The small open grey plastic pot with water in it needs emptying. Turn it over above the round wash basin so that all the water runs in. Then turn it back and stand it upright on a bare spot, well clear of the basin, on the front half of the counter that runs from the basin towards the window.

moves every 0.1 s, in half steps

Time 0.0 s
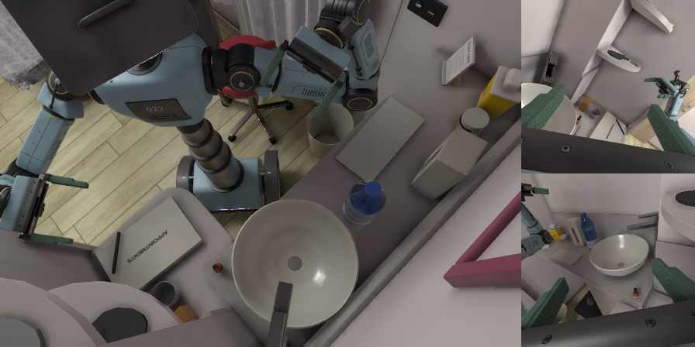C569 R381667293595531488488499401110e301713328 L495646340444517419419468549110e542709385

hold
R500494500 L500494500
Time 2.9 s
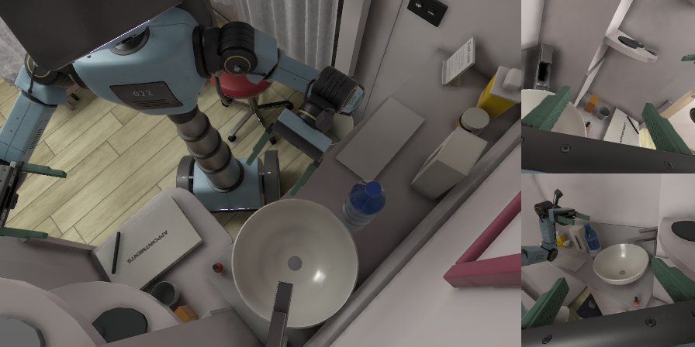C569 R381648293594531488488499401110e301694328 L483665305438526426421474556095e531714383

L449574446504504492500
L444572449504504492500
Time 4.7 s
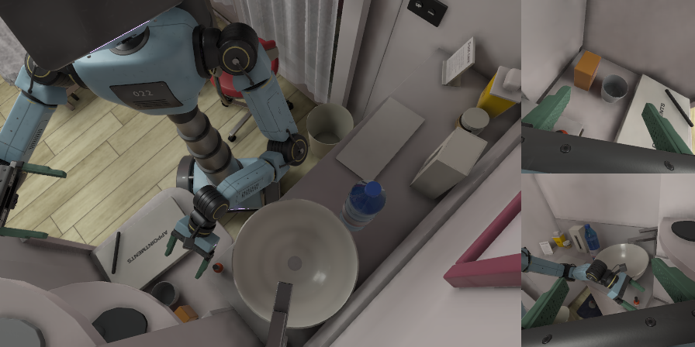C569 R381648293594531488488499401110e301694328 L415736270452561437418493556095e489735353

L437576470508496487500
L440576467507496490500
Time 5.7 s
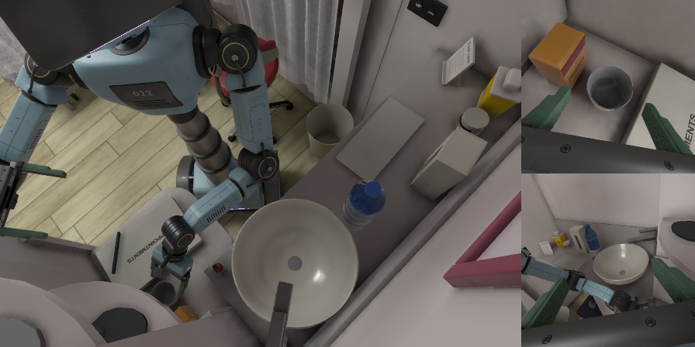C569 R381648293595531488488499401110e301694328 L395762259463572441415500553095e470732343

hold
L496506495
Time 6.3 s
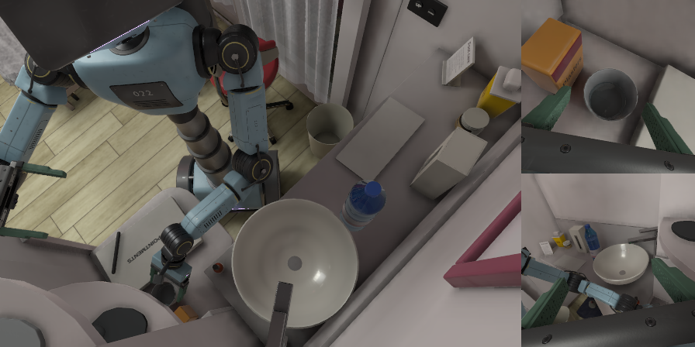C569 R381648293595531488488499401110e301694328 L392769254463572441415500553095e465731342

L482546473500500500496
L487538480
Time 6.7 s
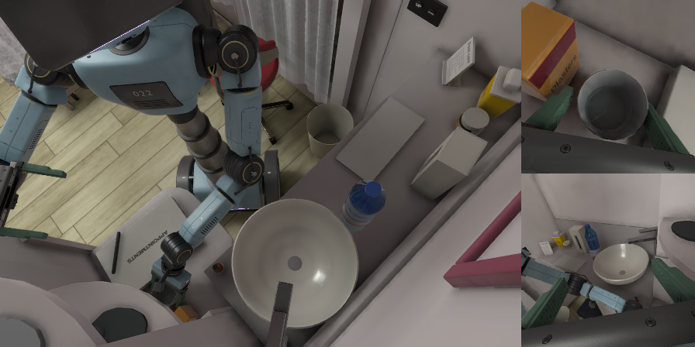C569 R381648293595531488488499401110e301694328 L390777250463572441415500553087e459729339

L498510497500500500495
hold
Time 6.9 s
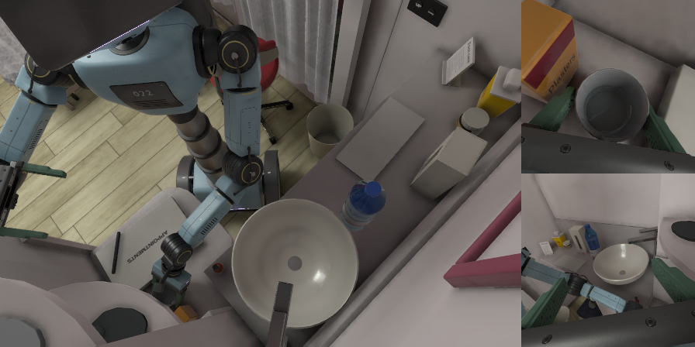C569 R381648293595531488488499401110e301694328 L390778250463572441415500553084e458729339

hold
L500500500500500500496
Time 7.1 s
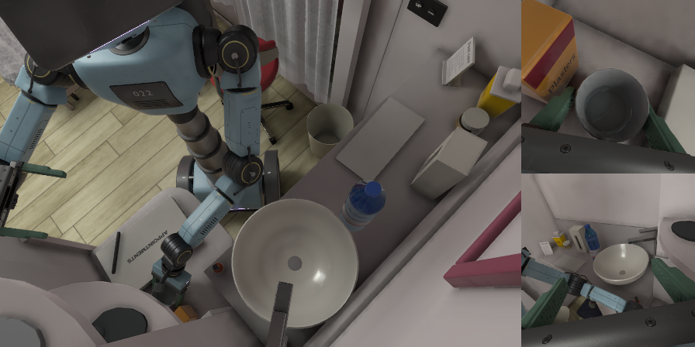C569 R381648293595531488488499401110e301694328 L390777250463572441415500553080e458729339

hold
L500500500500500500496
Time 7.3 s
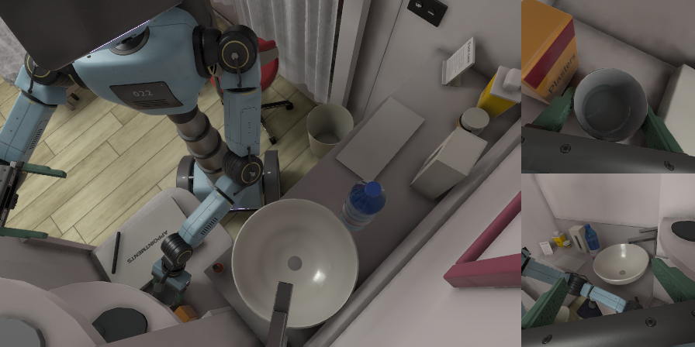C569 R381648293595531488488499401110e301694328 L390778250463572441415500553078e458729339

hold
L500500500500500500496
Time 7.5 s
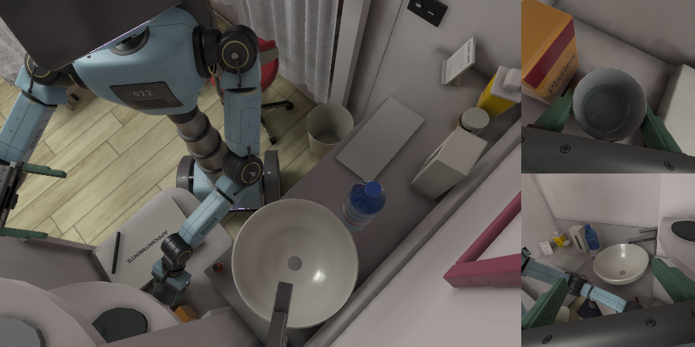C569 R381648293595531488488499401110e301694328 L390778250463572441415500553078e458729339

hold
hold
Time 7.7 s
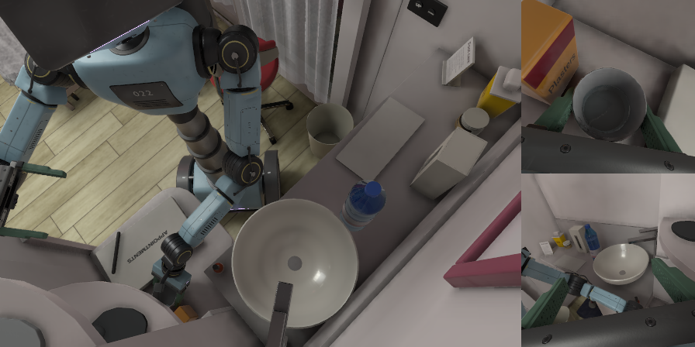C569 R381648293595531488488499401110e301694328 L390778250463572441415500553078e458729339

hold
L500494500
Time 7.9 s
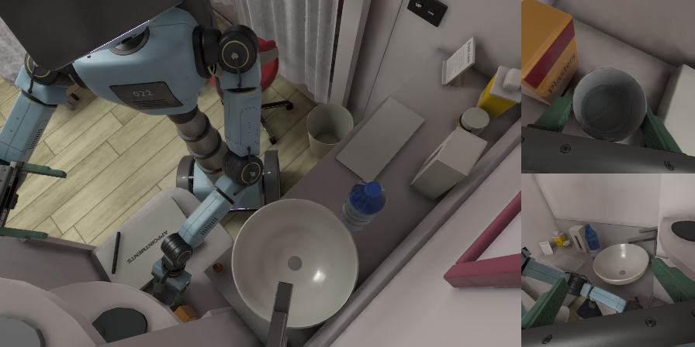C569 R381648293595531488488499401110e301694328 L390777250463572441415500553078e458729339

L500488500
L501478502
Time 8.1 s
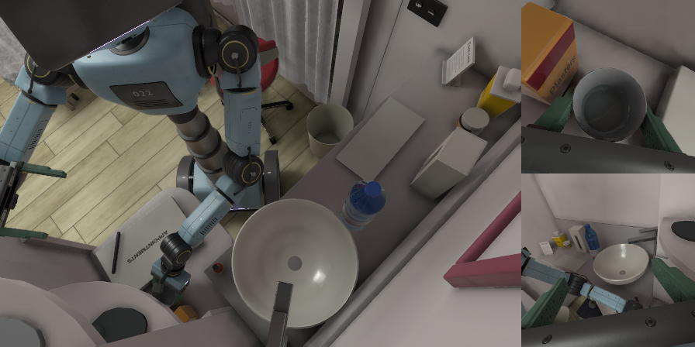C569 R381648293595531488488499401110e301694328 L390776250463572441415500553078e459729339

L502466503
L506450508
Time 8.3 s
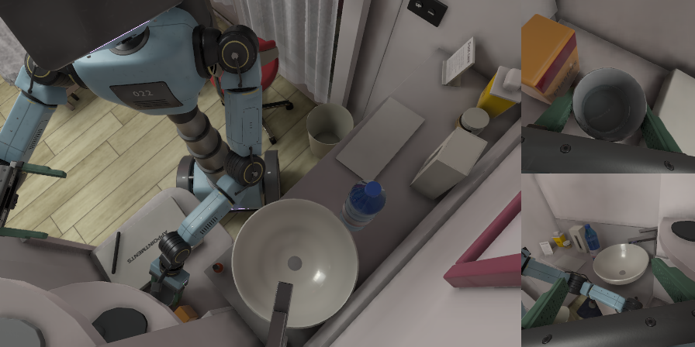C569 R381648293595530488488499401110e301694328 L390772251463572441415500553078e460729339

L510436513
L516426518
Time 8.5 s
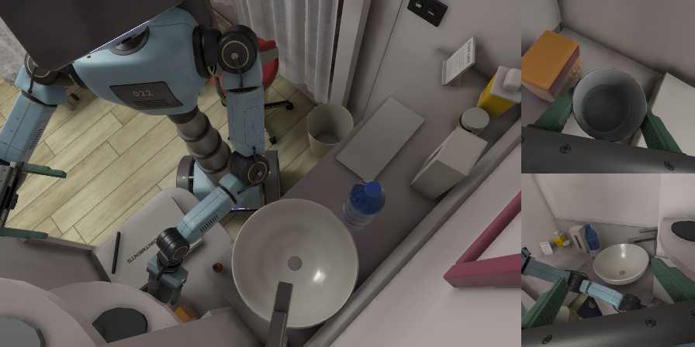C569 R381648293595530488488499401110e301694328 L391764253463572441415500553078e463729339

L526424521
L537426519500502500500
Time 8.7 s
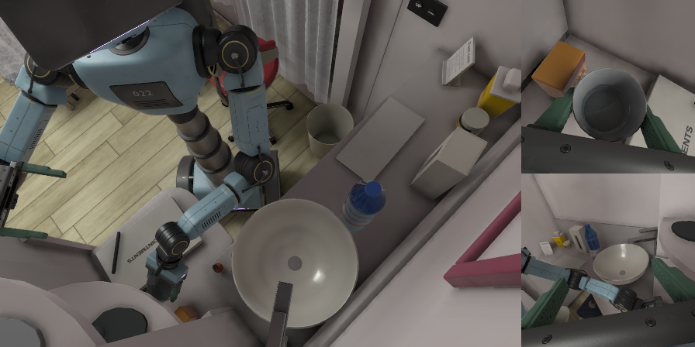C569 R381648293595530488488499401110e301694328 L395756255463572441415500553078e467729339

L547428519
L559432518500502500500
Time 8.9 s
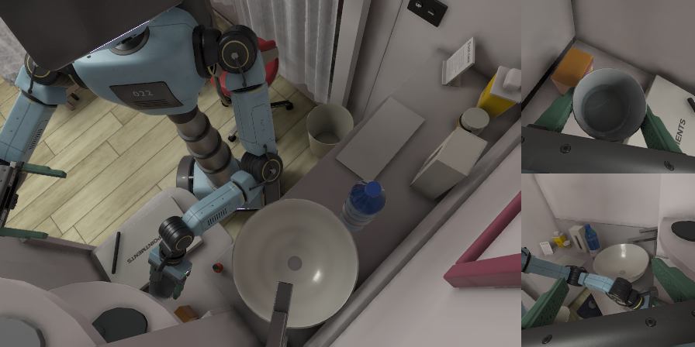C569 R381648293595530488488499401110e301694328 L400748257463572441416500554078e472728339

L568438517500504500500
L570442517
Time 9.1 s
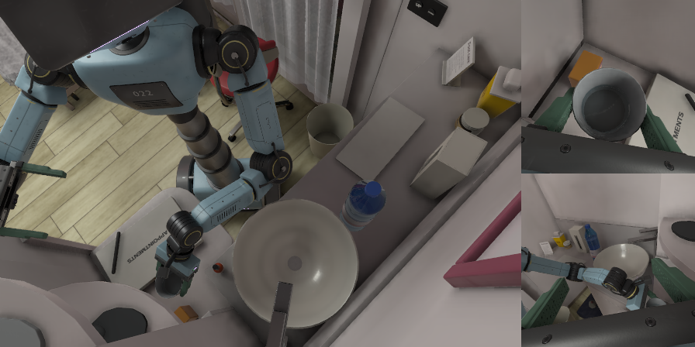C569 R381648293595530488488499401110e301694328 L408741259462572442417500555078e479727339

L573440517500502500500
L573440517500504500500
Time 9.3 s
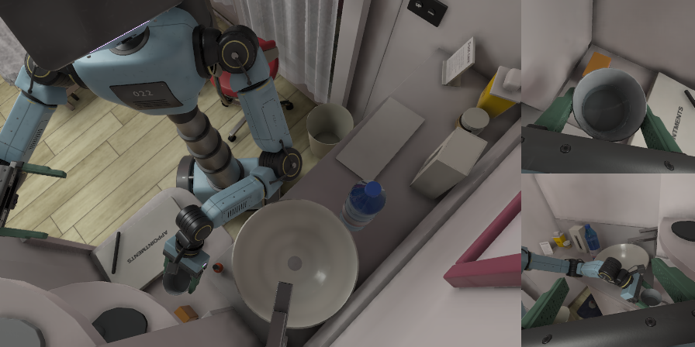C569 R381648293595530488488499401110e301694328 L416735261461572442417500556078e486726339

L573444517
L576450518500502500500
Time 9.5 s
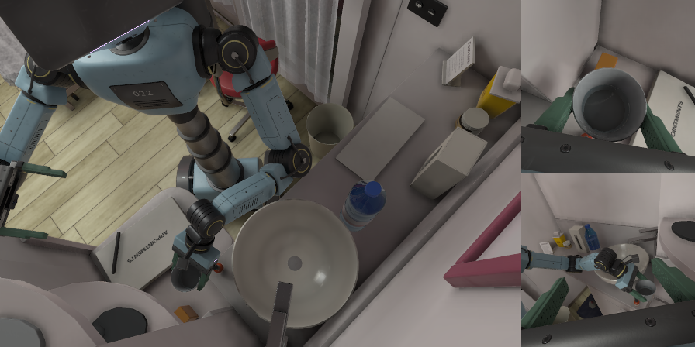C569 R381648293595530488488499401110e301694328 L424729263461572443418500557078e493723340

L577458519500504500500e557486519
L580468523
